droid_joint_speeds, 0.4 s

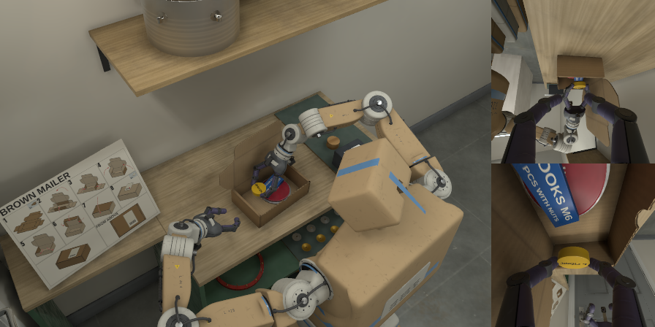R joints 121 9 -107 87 -41 24 12, 449 49 92, 8 56 -83, -99 15 1, 43, tips 0 -30 146, 0 30 146. L joints 131 75 -117 118 -35 38 -10, 391 218 144, 18 -83 -53, 98 21 0, 34, tips 0 26 146, 0 -25 147. Torso joints 330. Base. Camera -240 665 1269, 51 -42 -75, -62 -78 0

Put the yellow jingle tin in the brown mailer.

[-0.31, -0.10, -0.12, -0.05, 0.14, -0.27, -0.14, 0.78, 0.000, 0.000, 0.000, 0.000, 0.000, 0.000, 0.00, 0.00, 0.00, 0.00, 0.00, 0.00, 0.00, 0.73, 0.000, 0.000, 0.000, 0.000, 0.000, 0.000, 0.001, 0.000, 0.000, 0.000]
